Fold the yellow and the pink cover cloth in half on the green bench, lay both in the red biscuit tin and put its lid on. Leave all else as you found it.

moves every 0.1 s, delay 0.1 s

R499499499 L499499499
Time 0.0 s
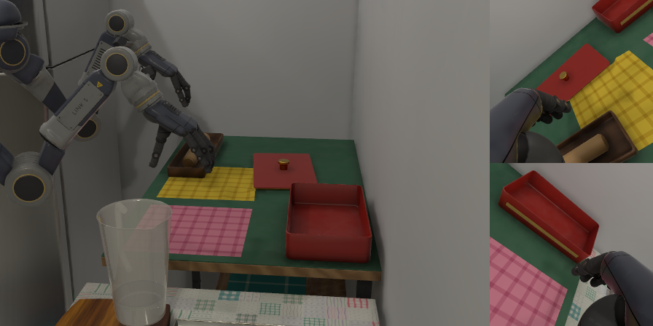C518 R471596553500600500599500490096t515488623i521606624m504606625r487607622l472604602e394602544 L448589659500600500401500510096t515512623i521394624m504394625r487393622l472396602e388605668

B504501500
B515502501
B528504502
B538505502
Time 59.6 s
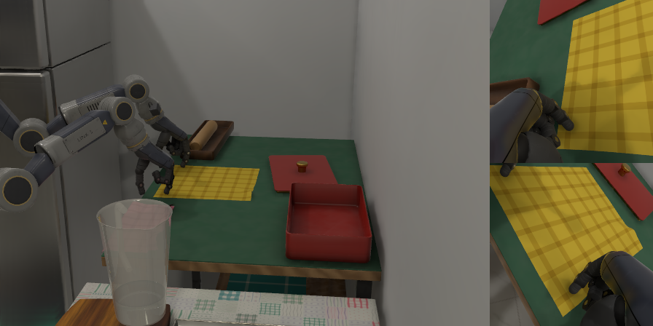C518 R446635615487599499591513540030t515516624i515579625m506543574r490540566l479539559e381610550 L451636666490599491410487459030t515483624i515420625m506457575r490460566l478461559e362609641

R490502499i501495500 L489502501i500505500
R489502499i501494500 L490502501
R489502499 L490502501i500505500
R490502499 L489502502i500505500
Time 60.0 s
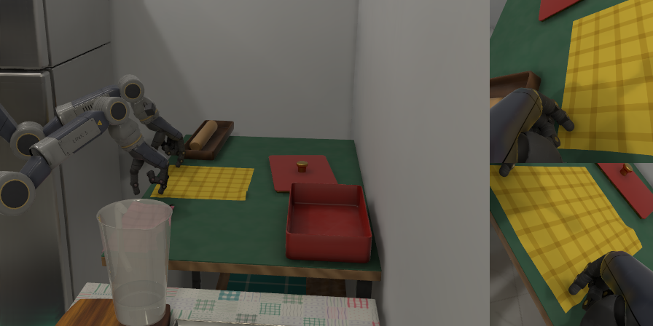C518 R442635615487599499591513540029t515517624i515578626m506543574r490540566l479539559e379612549 L447636666490599491410487459029t515483624i515422626m506457575r490460566l478461559e360612641

R490502500i501495500 L489502502
R490502500 L490502502i499504500
R490502499 L490502501i499504500
R490502499 L489502502
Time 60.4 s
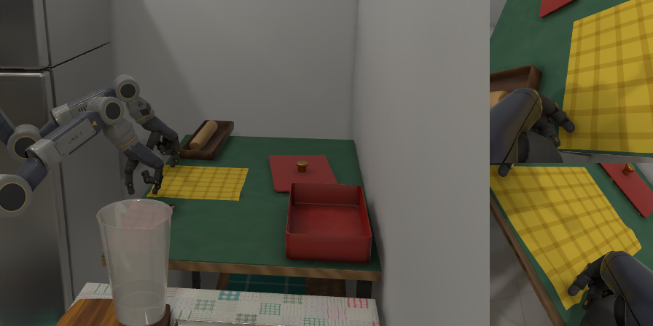C518 R439636615487599499591513540028t515516624i515576626m506543574r490540566l479539559e378614549 L444636667490599491410487459028t515483624i515424626m506457575r490460566l478461559e358614641

R489502499 L489502502
R489502500 L489502502i500503499
R490502500 L490502502
R490502499i500497499 L490502502
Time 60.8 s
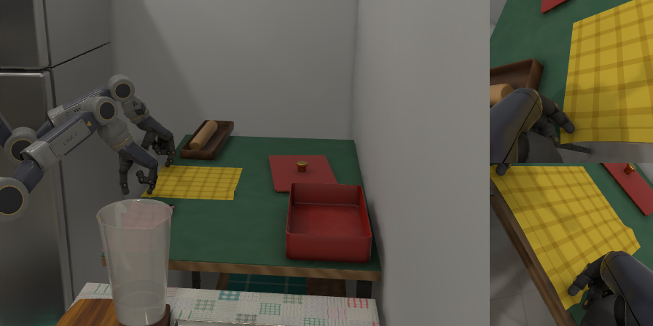C518 R436635615487599499591513539028t515516624i515576626m506543574r490540566l479539559e376615548 L440636667490599491410487459028t515483624i515425625m506457575r490460566l478461559e356615641

R490501499 L490501501
R492497500501501501500 L493496501501501500500i500501500
R496492500503503499500 L496491500504502500500i499500500
R499492500507505497500i500501500 L499492499509504498500i500498500
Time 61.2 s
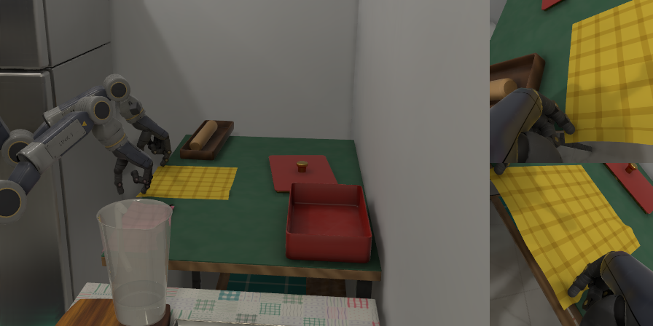C518 R433635615486599500591512538027t515516624i515574625m506543574r490540566l479539559e375616548 L438635668490599492409488460027t515483624i515426625m506457575r490460566l478461559e354617641

R499498500510507496500i500503500 L499497499513507496500
R499501500511508494500 L499500499514508495500i500498500
R499501500512508493500 L499501500514507495500
R499502501512508492500 L498502500514506494500
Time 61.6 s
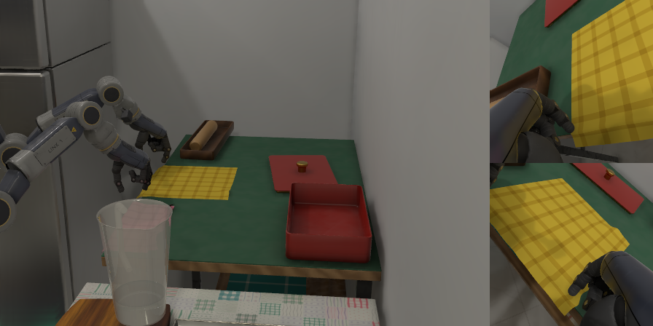C518 R433634616495599516596500529028t515517624i515576625m506543574r490540566l479539559e370620545 L438634668496599512405500468028t515483624i515424625m506457575r490460566l478461559e350620640

R499502501511507491500 L498502499514506492500
R498502501511506490500 L499502499514506491500
R498502501511506490500 L499502500514505491500
R498503501510506489500 L498503501513504490500
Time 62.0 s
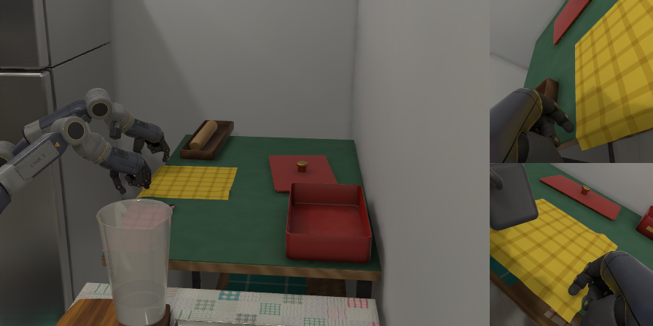C518 R433635617510594533597483518028t515517624i515576625m506543574r490540566l479539559e360626540 L438635669509594533404517478028t515483624i515423625m506457575r490460566l478461559e341625638

R498504501509505488500 L498504501512503488500
R498504501509504486500 L498504500511503487500
R498504501507503485500 L499504500510502486500
R498505501505502484500 L498505501507501484500
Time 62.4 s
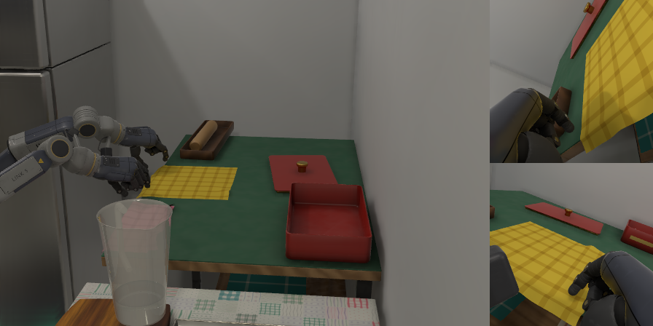C518 R434636618530584544593463507028t515517624i515576625m506543574r490540566l479539559e350630535 L438636670527583548408537488028t515483624i515423625m506457575r490460566l478461559e329630635

R499507501503501483500 L498507500504500483500
R499509500502500483500 L499508500503500483500
R499509499501500483500 L500509500502500483500
R502509499501500485500 L502508500501500485500
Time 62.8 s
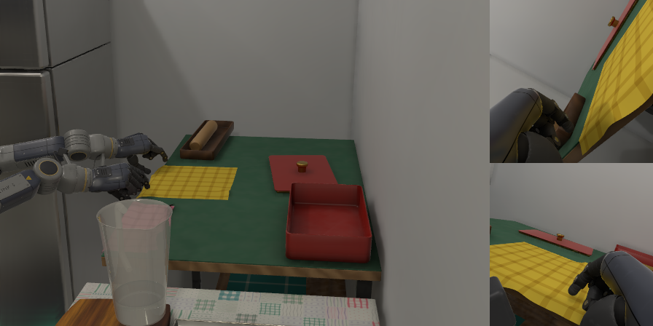C518 R434639619550572547580441505028t515517624i515576625m506543574r490540566l479539559e342632530 L439639671546570554420560491028t515483624i515423625m506457575r490460566l478461559e319632631

R504508500501500488500 L504507499501500488500
R508505500500500491500 L508506499501500491500
R514501499 L514502499
R515499498 L515499499
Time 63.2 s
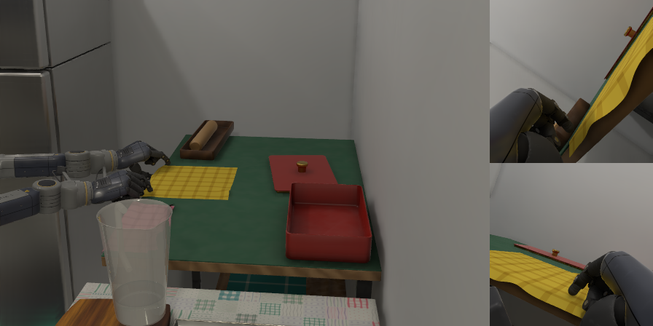C518 R437642619561563548570429505028t515517624i515576625m506543574r490540566l479539559e341632530 L442642671557561555430571492028t515483624i515423625m506457575r490460566l478461559e316632630

R508499498 L508498499
hold
Rr500500501
hold
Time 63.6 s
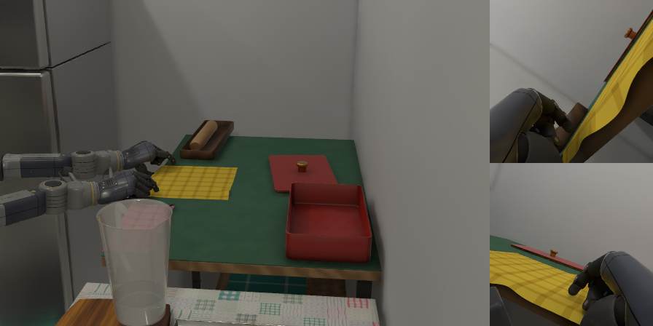C518 R440642619561563548570428504028t515517624i515576625m506543574r490540566l479539559e343632531 L445642671557561555431572492028t515483624i515423625m506457575r490460566l478461559e320632631

R500497500t500505500i500496500 L499497500t500495500i500504501
R499493500 L499493499
R498489500t500505500 L498490499t500495500i500505500
R497488499t500504500i500497500 L497488499t500495500i500507500
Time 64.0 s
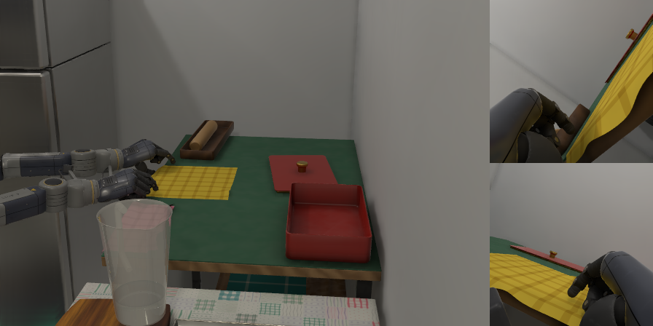C518 R440640619561563548570428504023t515521624i515573625m506543574r490540566l479539559e343632531 L445640671557561555431572492023t515479625i515426626m506457575r490460566l478461559e320632631

R497489499t500503500i500497500 L497489499t500496500i500507500
R497491500t500503500 L497491500t500496500i500506500
R497494500t500504500i500497500 L497493500t500495500i501507500
L497497500t500495500i501507500
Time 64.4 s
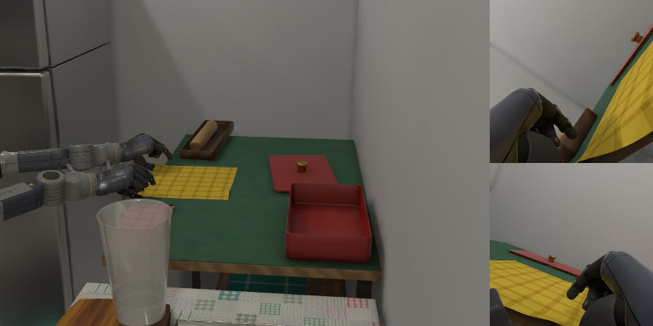C518 R439636619561563548570429504018t515524624i516570625m506543574r490540566l479539559e342632531 L444636671557561555431572492015t515475625i515434626m506457575r490460566l478461559e320632630

R497500499t499504500i499497500 L497500499t500495500i501507500
R497501499t499504500i499497500 L497501499t499495500i500507500
R497501499t500504500 L497501499t499495500i500507500
R497502499t500504500i500497500 L497502500t500495500i501507500
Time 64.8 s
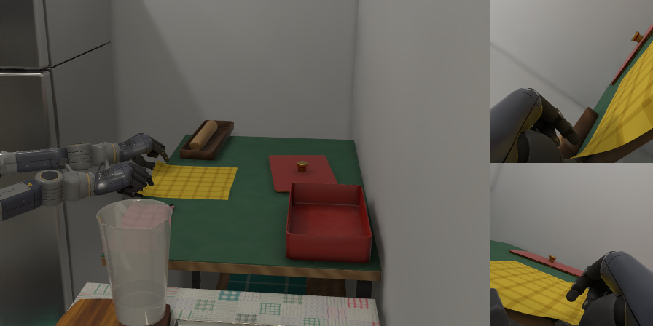C518 R439636619561563548570428504011t515529624i515567625m506543574r490540566l479539559e342632530 L443636671557561555431572492004t515469625i516442626m506457575r490460566l478461559e319632630

R497502500t500504500i500496500 L497502500t500495500i501507499
R497502500t500504500 L497502499t500494500i501507498
R497501499t500504500i500496500 L497501499t500494499i501506498
R497501499t500504500i500496500 L498501499t500494500
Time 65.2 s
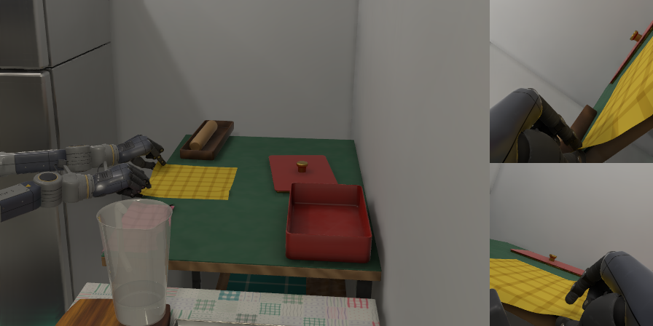C518 R438637619561563548570429504005t515534624i515564625m506543574r490540566l479539559e341632530 L442637670557561555431572492000t515463625i517449625m506457575r490460566l478461559e318632630

R497501500t500504500i500496500 L498501499t500493500
R498501500t500504500i501496500 Lt500496499i500502500
Rt500504500i501496500 L499499500t501491496i501508497m500500498r500500499l501500499
R499499499t500504500i501496500 L499498500t502487495i502514495m500500497r500500497l501500497
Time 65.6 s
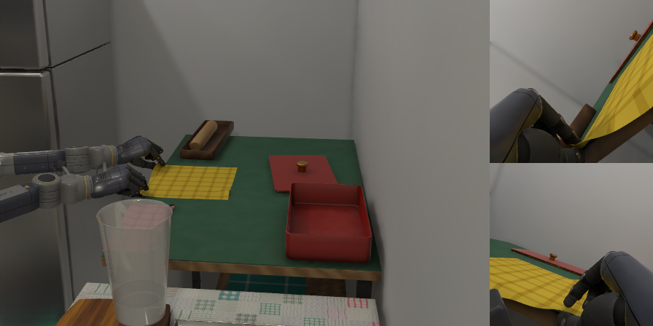C518 R437638619561563548570428504000t515538624i516559625m506543574r490540566l479539559e341632530 L442638670557561555431572492000t514462626i517448626m506457575r490460566l478461559e317632630

R499497499t500504500i500496500 L498496500t502484495i502513495m500500497
R498494500t500505500i500496500 L498495500t502482495i502512495m500500497r500500497
R496492500t500505500i500496500 L497493500m500500497r500500497l500500498
R495491500i501495500 L495491500m500500497l500500498
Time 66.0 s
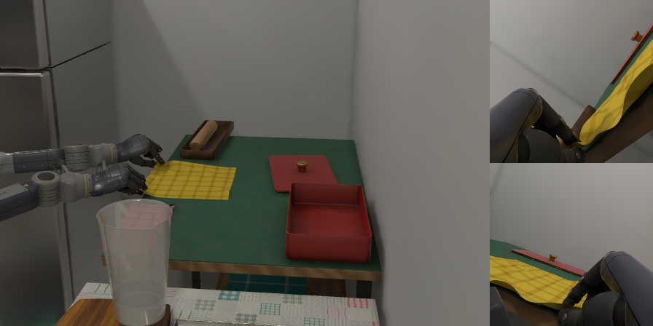C518 R436636619561563548570428504000t515542625i516556626m506543574r490540566l479539559e341632530 L441636671557561555431572492000t515460625i517449626m506456571r490460562l479460556e317632630

R495492500t500505499i501493499 L495492499500501500500i503515494m500500497r500500497l500499498
Ri501492498 L497495499m500500497r500499497l501499498
Rt500504498i500494498 Lm500500497l500499498
Rt501509497i502490497m500500499r500500499l500500499 Lm500500497r500499497l500499498
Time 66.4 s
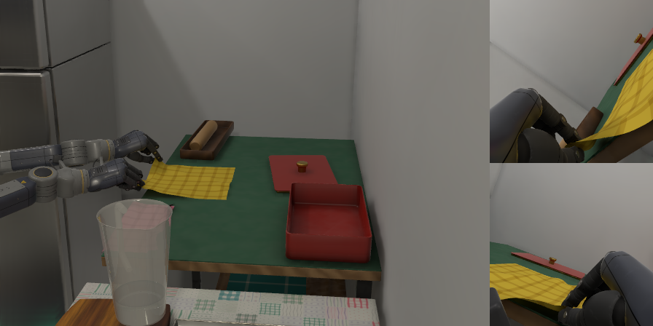C518 R435634619561563548570429504000t514542626i516554626m506543574r490540566l479539559e340632529 L440634671558561554431572493000t514460625i520449626m506456567r490459559l479459554e316632630

Rt501513495i502486495m500500497r500500497l501500497 Lm500500497l500499498
Rt502515495i503485495 Lm500499498r500499498
Rm500500497r500500497
Rm500500497r500500497l501501497 Lm500499499r500498499
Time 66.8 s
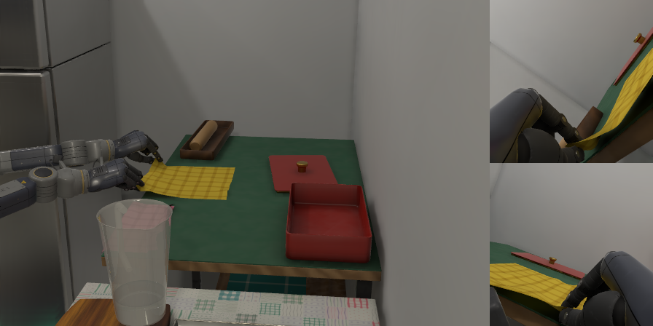C518 R435634619561563548570429504000t514542625i517553626m506543571r490540563l479539557e340632529 L440634671558561554431572493000t514460625i520449626m506456563r490459557l478458551e316632630

Rm500500497 L499499499
Rm500500497r500500497
Rm500500497r500500497l500500498
Rm500500497l500500498
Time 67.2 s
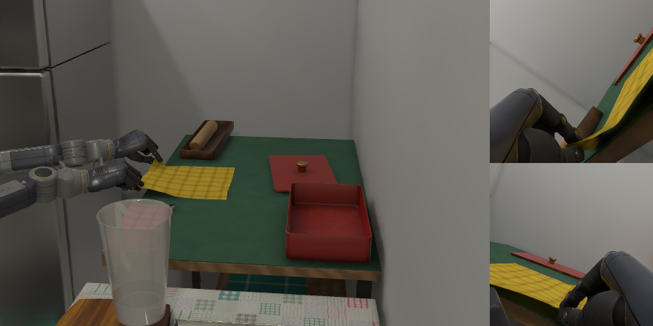C518 R435634619561563548570428504000t515542625i518552626m506543568r490540560l479540554e340632529 L440634670558561554431572493000t514460625i520449626m506455563r490457556l478458551e315632630

Rm500500497r500501497
Rm500500497l500501499
Rm500501498l500501499
Rr499501499
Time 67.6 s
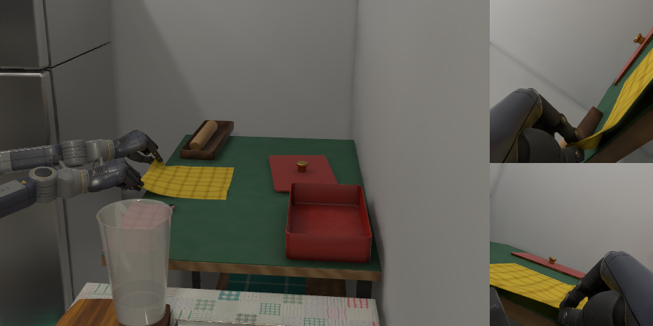C518 R435634619561563548570428504000t515542625i518552626m506543564r490541557l479540552e340632529 L440634670558561554431572493000t514460625i520449626m506455563r490457556l478458551e315632630

Rm500501499l500501499
Rm500501499r499501499
Rr500502499
hold
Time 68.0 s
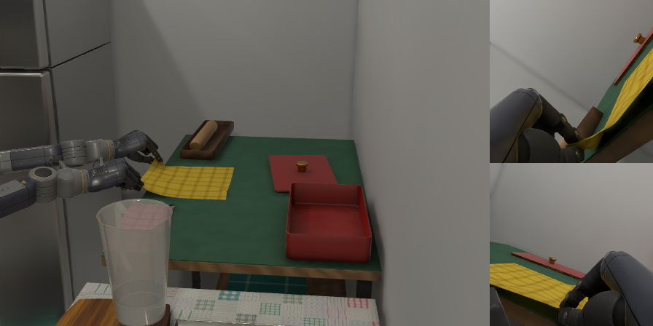C518 R435634619561563548570428504000t515542625i518552626m506545563r490542556l478542551e340632529 L440634670558561554431572493000t514460625i520449626m506455563r490457556l478458551e315632630

hold
hold
hold
hold
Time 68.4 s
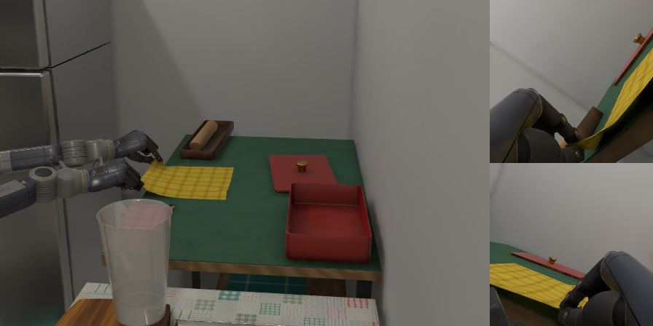C518 R435634619561563548570428504000t515542625i518552626m506545562r490543556l478542551e340632529 L440634670558561554431572493000t514460625i520449626m506455563r490457556l478458551e315632630

hold
hold
hold
hold
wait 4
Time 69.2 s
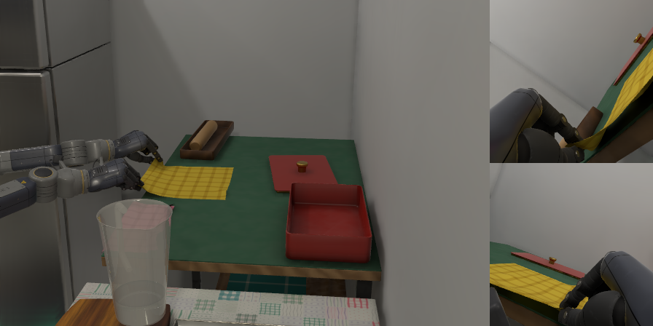C518 R435634619561563548570428504000t514542625i518552626m506545562r490543556l478542551e340632529 L440634670558561554431572493000t514460625i520449626m506455563r490457556l478458551e315632630

hold
hold
hold
hold
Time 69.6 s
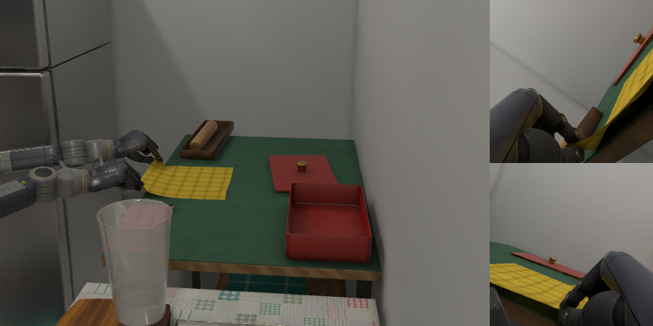C518 R435634619561563548570428504000t514542625i518552626m506545562r490543556l478542551e340632529 L440634670558561554431572493000t514460625i520449626m506455563r490457556l478458551e315632630

hold
hold
hold
hold
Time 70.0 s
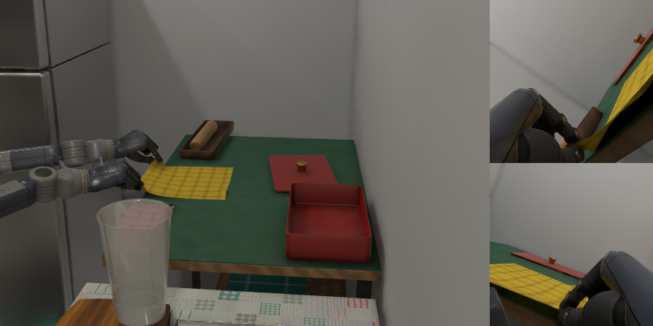C518 R435634619561563548570428504000t514542625i518552626m506545562r490543556l478542551e340632529 L440634670558561554431572493000t514460625i520449626m506455563r490457556l478458551e315632630

R488491501500500502500 L488491502500499502500
R478483502500500505500 L478483503500499505500
R474479503500500507500 L474479503499500507500
R476479503500500508500 L475479503499500508500
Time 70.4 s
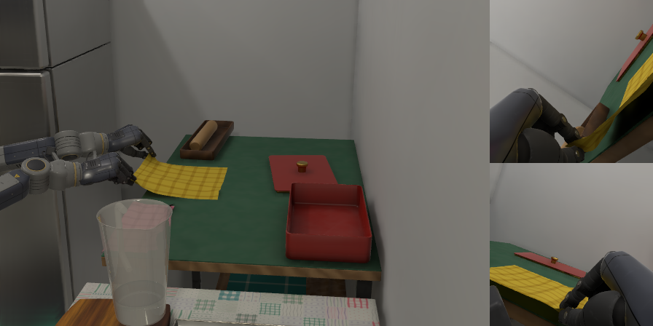C518 R429629619558566548573432504000t514542625i518552626m506545562r490543556l478542551e339632529 L434629671554564554427568492000t514459625i520449626m506455563r490457556l478458551e313632629

R478479503500500510500 L478479502499500510500
R481478502499500512500 L481478501499500512500
R483477501499500513500 L483477502499500514500
R485479501499500513500 L485479501499500514500
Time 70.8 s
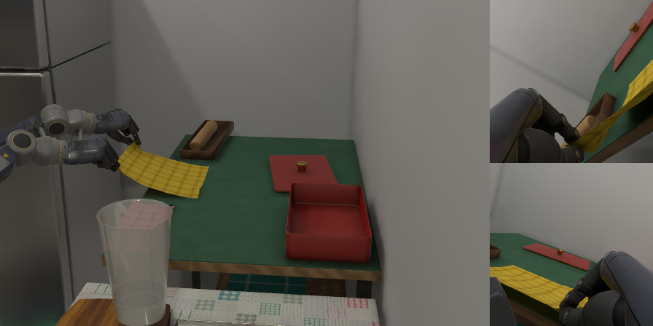C518 R419620620547575547583445505000t514542625i518552626m506545562r490543556l478542551e341632530 L424620672543573553417556490000t514459625i520449626m506455563r490457556l478458551e312632630

R490487501499500509500 L491487500499500509500
hold
L499499500500500500500
hold
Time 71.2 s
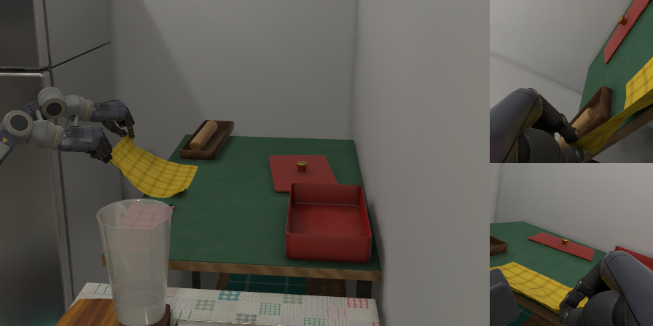C518 R416616621539580546589454505000t514543625i519552626m506545562r490543556l478542551e345631535 L421616673535578552412546490000t514459625i520449626m506455563r490457556l478458551e318632631

hold
hold
hold
hold
hold
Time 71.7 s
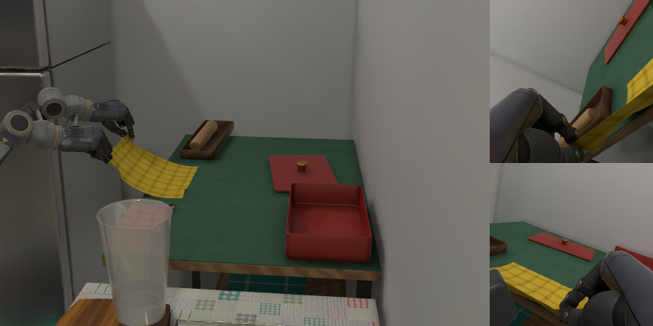C518 R416616621539580546589454505000t514543625i519552626m506545562r490543556l478542551e345631535 L421616673535578552412546490000t514459625i520449626m506455563r490457556l478458551e317632631

hold
hold
hold
hold
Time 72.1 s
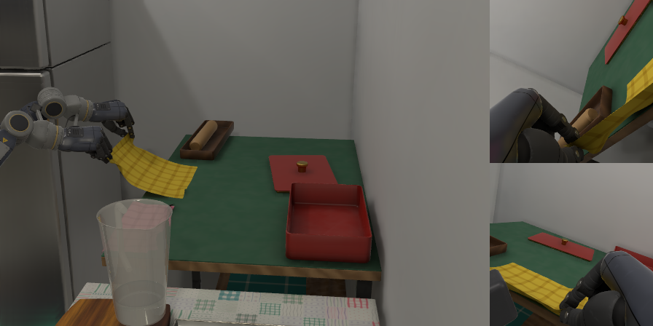C518 R416616621539580546589454505000t513543625i519552626m506545562r490543556l478542551e345631535 L421616673535578552412546490000t514459625i520449626m506455563r490457556l478458551e317632631

hold
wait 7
R512502498500500508500 L512501498499500508500
R525504497500500515500 L525504497499500515500
R532507496499500517500 L532506496499500517500
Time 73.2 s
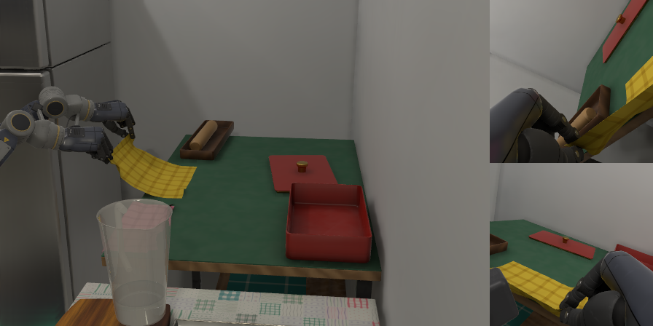C518 R418617620535581546591458505000t513543625i519552626m506545562r490543556l478542551e347631536 L422617672531580551410542490000t514459625i520449626m506455563r490457556l478458551e322631633

R533509495499500517500 L533508495498500517500
R532509495500500515500 L532509495498500515500
R532510495500500513500 L531511495499500513500
R532513494500500511500 L531513495499500510500
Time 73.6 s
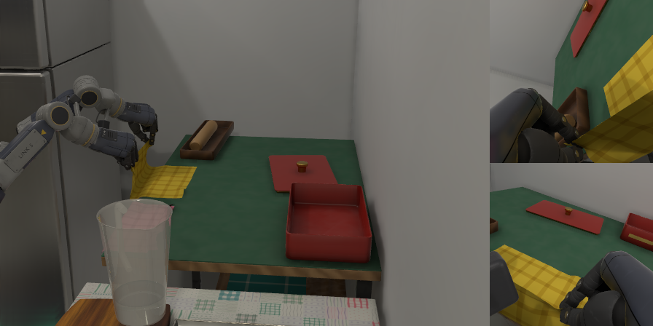C518 R432621619513588545598482505000t513543625i519552626m506545562r490543556l478542551e359626543 L437621671510587549402517489000t513459625i520449626m506455563r490457556l478458551e343624637

R532515495500500508500 L531514495499500507500
R530515495500500505500 L528515495500501505500
R527515495500500503500 L526515496500501503500
R524515496 L523515497
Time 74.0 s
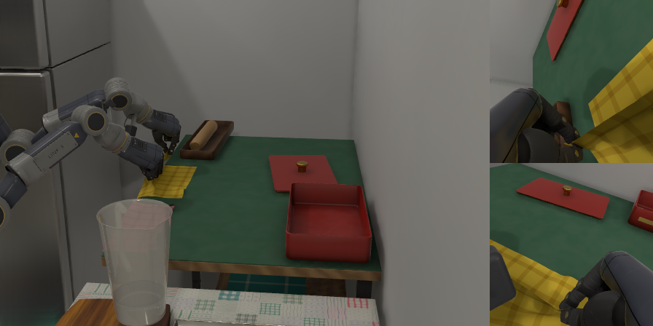C518 R446628617501589545600496506000t513543625i519551626m506545562r490543556l478542551e368621546 L450628669498588548401504489000t513458625i520450626m506455563r490457556l478458551e355616638

R521515496 L520514497
R516513497 L516513497
R513511497 L513511497
R507505498 L507506498
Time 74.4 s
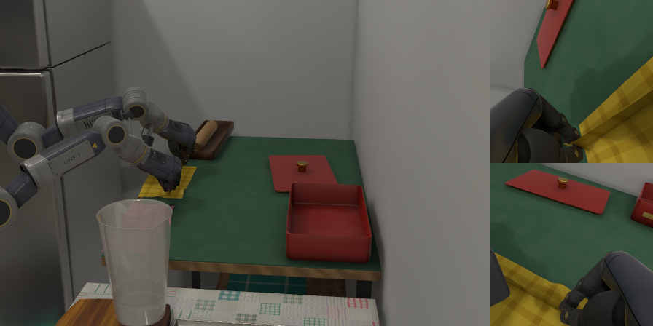C518 R455635616500589545600497506000t513543625i519551626m506545562r490543556l478542551e371619546 L460634668497588548401503489000t513458625i520450626m506455563r490457556l478458551e361611638

R501501499
Rt503510497i500491497
Rt503507498i499494498m500500501r500499501l500500501
Rm500499503r500499502l500499502 L499500500
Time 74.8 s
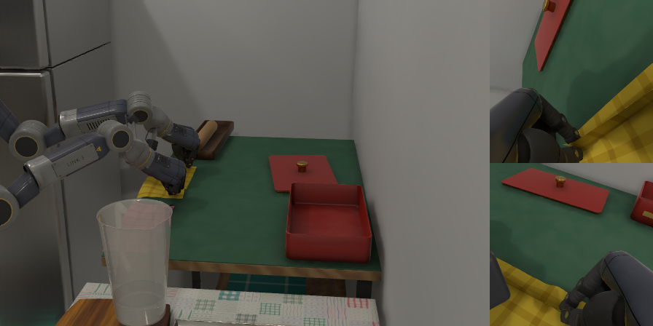C518 R457636616500589545600497506000t513543625i518551626m506545562r490543556l478542551e372619546 L462636668498588548401503489000t513458625i520450626m506455563r490457556l478458551e362611638

Ri500493498
Rt504509497i501491497
R500500499 Lt503490496i499512495
R503500499t503498500i499501500m500500502r500500502l501500502 L503499500t502500499i497502499m500500502r500501502l500501501
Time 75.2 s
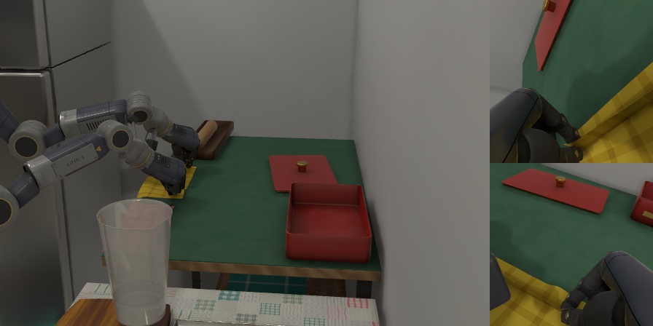C518 R457636616500589545600497506000t512543625i517552626m506544565r490542558l478541553e372619546 L462636668498588548401503489000t513458625i520450626m506455563r490457556l478458551e362611638

R507500499t503479502i498522502m500500506r500499505l501499504 L507499500t502520501i497484502m500501506r500501504l501502503
R509499500t504472501i498531501m500499508r500499503l500499503 L508498500t503532500i496465500m500503509r500503507l501502507
R508499501t503469499i499530500m500500506r500497504 L508498500t502531500i497469500m500501508r500502508
R507499501500500499500t501472496i500521497m500500502r500498504l500500502 L508498501500500499500t500519499i498478498m500500503
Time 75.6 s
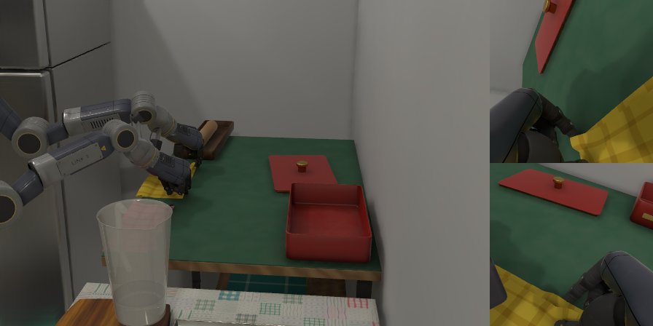C518 R461636616500589545600497506020t515523626i515573629m506543572r490541562l478540556e374617547 L465636668498588548401503489023t515481625i516427627m506457570r490459561l479461556e364608638

R507497500500500498500t500479496i500509498m500500501r500499503 L507496501500500498500t500507499m500499503r500500502l500500502
R504492499500500497500t499495499m500500501 L503493500500500497500r500500501
R500487499500500496500t499504501r500501501l500500502 L500487499501500496500i500499500
R497481500500500496500 L497481499501500496500
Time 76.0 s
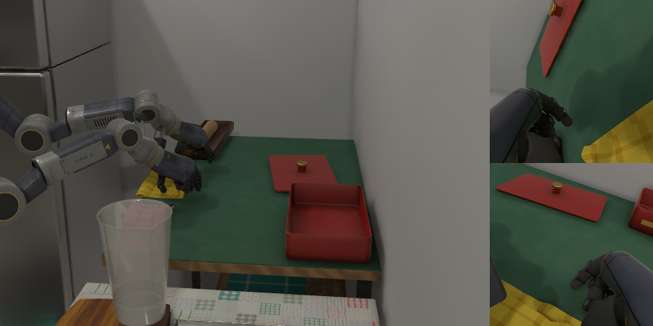C518 R464634616503590544600494506049t515501623i515587626m506544574r490540565l478540558e375616547 L468634668500588548401506489042t515492624i515414625m506457574r490460566l479461559e365606638

R493479500500500495500 L493479499500500495500
R482482502501500489500l501499501 L482483500501500490500
R469489503501500485500t500501500 L470489500502500485500
R460493504501500483500 L461494500502500483500
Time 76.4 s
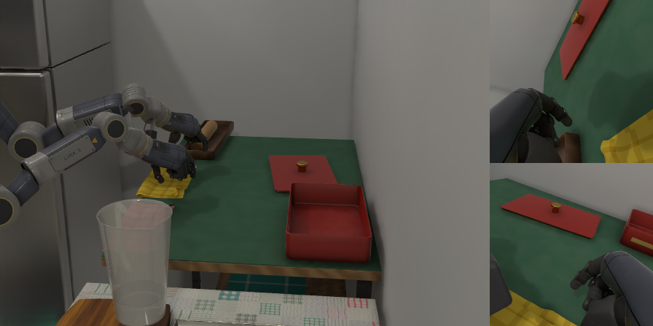C518 R459627617514588545598481506043t515507624i515587626m506544574r490540566l479539560e372619546 L463626668511586549402519490043t515493624i515413625m506457574r490460566l479461559e361611638

R458496505501500482500 L458496501501500482500
R459498505501500482500 L460498501502500482500
R462500504501500482500 L463500501502499482500
R469505503501500482500 L469504501502499482500
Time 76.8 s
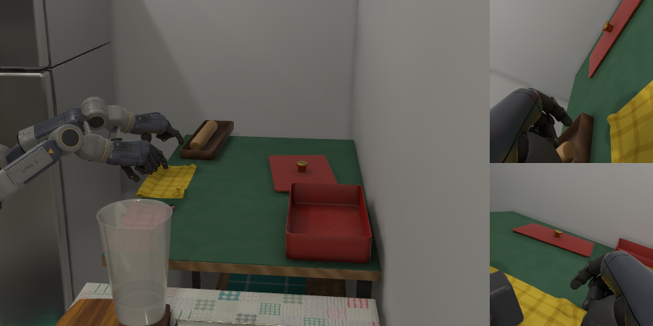C518 R441624618538580547589455505043t515507624i515587626m506544574r490540566l479539560e355628539 L446624669534578552411545491043t515493624i515413625m506457574r490460566l479461559e338627635

R475510502501500482500 L475509502502500483500
R482515501501500484500 L482514502502500484500
R487519501501500486500 L487518501501499486500
R491517501500500489500 L490518499501500489500
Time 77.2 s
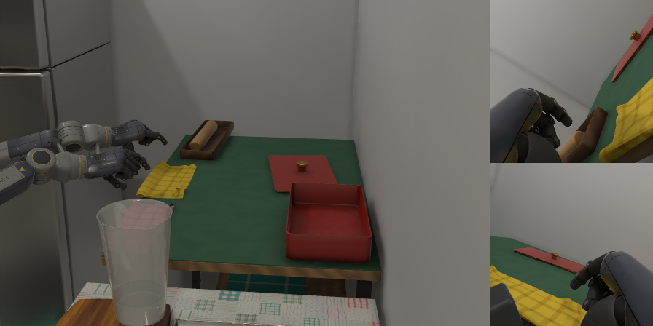C518 R432629619557567548575434504043t515507624i515587626m506544574r490540566l479539560e341632531 L437628670552566554426566491043t515493624i515413625m506457574r490460566l479461559e317632631

R494509501500500494500 L495511498501501494500
L498503499
R500500499
hold
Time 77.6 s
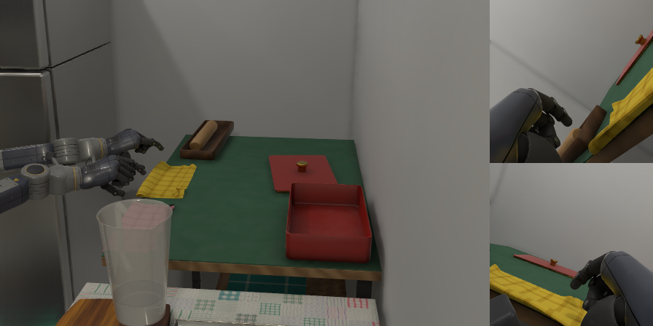C518 R431632620562563548570428504043t515507624i515587626m506544574r490540566l479539560e338632529 L435632669558561554431572493043t515493624i515413625m506457574r490460566l479461559e311632629

R500501499t500505500i500497499 L500500500t500495500i500505500
R501504499 L501505501
R503508500i500496500 L503509502t500495500i500505500
R507509500t500504500i500494500 L507509502t500496500i500505500
R511508499 L510507500i500505500
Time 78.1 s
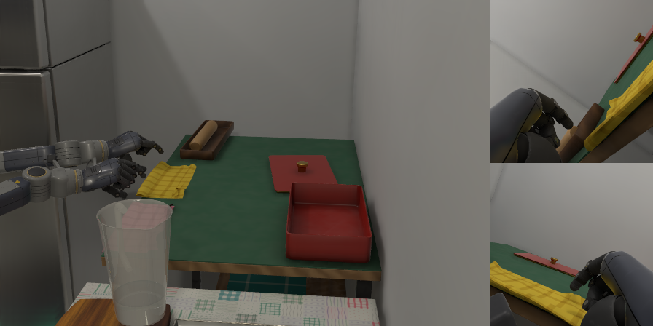C518 R431635620562563548570428504037t515512624i515583625m506544574r490540566l479539560e338632529 L436635670557561555431572492036t515488624i515418625m506457574r490460566l479461559e312632629

R514504499t500503500i500495500 L513504499t500497500i500505500
R515502499t500503500i500495500 L515502499t500496500i500505500
R514501498t500503500i500495500 L515501499t500496500i500505500
R511501498t500504500i500495500 L511501499t500496500i500505500
